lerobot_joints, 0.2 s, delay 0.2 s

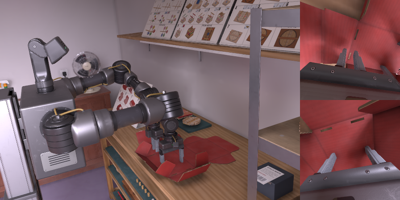R joints 92 1 -112 78 -69 7 76, 542 -38 15, 0 0 -100, -100 -4 0, 90. L joints 99 11 -118 94 -63 7 -2, 520 108 33, 0 0 -100, 10 -100 0, 22. Torso joints 689. Base. Camera 38 -1128 720, 34 89 -30, 92 -38 -9
{"right_j1.pos": 92.4, "right_j2.pos": 1.2, "right_j3.pos": -112.1, "right_j4.pos": 78.4, "right_j5.pos": -68.7, "right_j6.pos": 6.8, "right_j7.pos": 75.6, "right_grip.pos": 82, "left_j1.pos": 98.9, "left_j2.pos": 11.1, "left_j3.pos": -118.3, "left_j4.pos": 94.5, "left_j5.pos": -62.8, "left_j6.pos": 7.0, "left_j7.pos": -1.5, "left_grip.pos": 20, "t1.pos": 689.2, "forward.pos": 0.0, "left.pos": 0.0, "turn_left.pos": 0.0}

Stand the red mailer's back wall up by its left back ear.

{"right_j1.pos": 91.4, "right_j2.pos": 1.1, "right_j3.pos": -112.9, "right_j4.pos": 77.8, "right_j5.pos": -67.9, "right_j6.pos": 6.2, "right_j7.pos": 74.6, "right_grip.pos": 84, "left_j1.pos": 105.8, "left_j2.pos": 11.0, "left_j3.pos": -117.8, "left_j4.pos": 91.2, "left_j5.pos": -64.6, "left_j6.pos": 12.1, "left_j7.pos": -4.6, "left_grip.pos": 32, "t1.pos": 687.7, "forward.pos": 0.1, "left.pos": 0.0, "turn_left.pos": 0.0}
